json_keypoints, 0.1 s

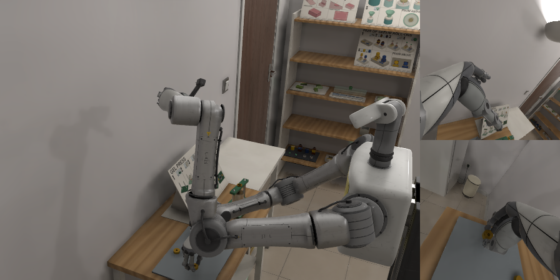R 635 60 62, -1 1 -100, 29 96 0, 20, tips 16 32 134, 26 69 135, 7 69 135, -12 47 60. L 652 112 767, -4 -89 -45, -98 13 -16, 104, tips 9 10 133, 25 -112 135, 7 -113 135, -11 -113 131. Base. Camera 101 1242 1252, 34 -83 -44, -92 -39 3
{"right": {"points": [635.9, 59.8, 181.6, 629.2, 41.3, 61.5, 640.9, 79.6, 61.7], "thumb": [15.6, 32.5, 133.5], "index": [25.5, 68.8, 135.3], "middle": [6.8, 68.6, 134.5], "ring": [-11.5, 46.9, 60.1]}, "left": {"points": [656.9, 219.0, 820.9, 591.0, 119.7, 757.5, 712.2, 104.1, 776.7], "thumb": [8.8, 9.9, 133.1], "index": [24.9, -112.5, 134.8], "middle": [6.5, -112.6, 135.3], "ring": [-11.4, -113.3, 131.3]}, "base": [0.0, 0.0, 0.000]}

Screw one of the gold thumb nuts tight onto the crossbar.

{"right": {"points": [627.1, 29.1, 188.5, 622.8, 17.4, 68.5, 629.6, 41.8, 68.5], "thumb": [15.6, 50.3, 128.6], "index": [24.6, 58.7, 131.9], "middle": [6.5, 59.6, 131.0], "ring": [-11.6, 47.0, 60.2]}, "left": {"points": [656.8, 218.7, 821.0, 590.9, 119.4, 757.5, 712.1, 103.8, 776.7]}}
